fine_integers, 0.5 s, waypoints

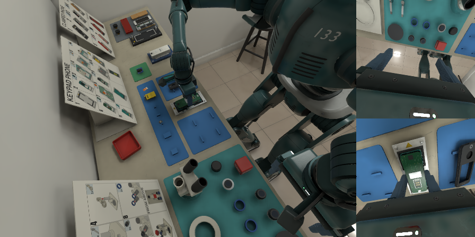R 383 -190 34, 0 1 -100, 2 -100 -1, 44. L 330 298 230, 0 0 -100, 0 -100 0, 110. Base. Camera 516 289 665, -8 -54 -84, -92 37 -15
38332,-18960,3446,-31360,-265,-70,4389,33032,29777,23002,31405,16,7,11000,0,0,0

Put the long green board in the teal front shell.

38362,-18938,2734,-31385,-241,-72,4283,33028,29785,22997,31408,15,5,11000,-15,-7,-1
